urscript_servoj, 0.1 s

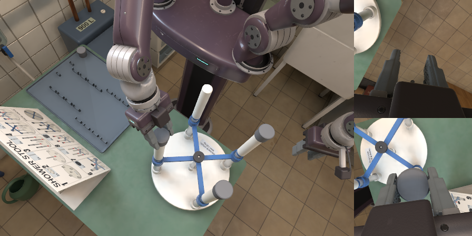R joints -32 31 6 94 33 38 -78, 441 134 407, 5 42 -91, 100 -9 1, 42. L joints 66 23 5 127 0 25 137, 192 476 335, 0 0 -100, -38 93 0, 36. Torso joints 927. Base. Camera 617 244 968, -39 -18 -90, -60 79 10
servoj([-0.5553, 0.5442, 0.1061, 1.6343, 0.5750, 0.6546, -1.3566]) # right
rq_move(142) # right
servoj([1.1451, 0.4067, 0.0848, 2.2162, 0.0008, 0.4305, 2.3852]) # left
rq_move(156) # left
set_torso([0.927])
set_base([0.000, 0.000, 0.0000])

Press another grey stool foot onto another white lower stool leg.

servoj([-0.5559, 0.5464, 0.1072, 1.6339, 0.5833, 0.6589, -1.3591]) # right
rq_move(169) # right
servoj([1.1463, 0.4074, 0.0850, 2.2158, 0.0013, 0.4300, 2.3839]) # left
set_base([0.000, 0.000, 0.0003])
